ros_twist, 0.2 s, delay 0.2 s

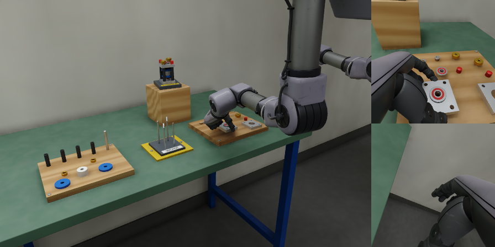R 612 -204 945, 4 -22 -97, 99 -12 7, 96, tips 15 -12 123, 26 105 124, 5 106 125, -16 106 122, -40 102 103. L 464 186 901, 19 -55 -81, -92 -39 5, 37, tips 12 -10 124, 23 -80 126, 5 -45 63, -12 -43 56, -28 -39 52. Base. Camera -494 620 1365, 88 -25 -40, -28 -96 -3

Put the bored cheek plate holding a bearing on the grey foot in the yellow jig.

right_twist: {linear: {x: 0.000, y: 0.000, z: 0.000}, angular: {x: 0.00, y: 0.00, z: 0.00}}
right_gripper: {position: 0.096}
right_thumb: {thumb_x: 0.000, thumb_y: 0.000, thumb_z: 0.000}
right_index: {index_x: 0.000, index_y: 0.000, index_z: 0.000}
right_middle: {middle_x: 0.000, middle_y: 0.000, middle_z: 0.000}
right_ring: {ring_x: 0.000, ring_y: 0.000, ring_z: 0.000}
right_little: {little_x: 0.000, little_y: 0.000, little_z: 0.000}
left_twist: {linear: {x: 0.005, y: 0.006, z: 0.009}, angular: {x: 0.00, y: 0.00, z: 0.00}}
left_gripper: {position: 0.023}
left_thumb: {thumb_x: 0.000, thumb_y: 0.000, thumb_z: 0.000}
left_index: {index_x: 0.000, index_y: 0.000, index_z: 0.000}
left_middle: {middle_x: 0.000, middle_y: 0.000, middle_z: 0.000}
left_ring: {ring_x: 0.000, ring_y: 0.000, ring_z: 0.000}
left_little: {little_x: 0.000, little_y: 0.000, little_z: 0.000}
cmd_vel: {linear: {x: 0.000, y: 0.000}, angular: {z: 0.00}}
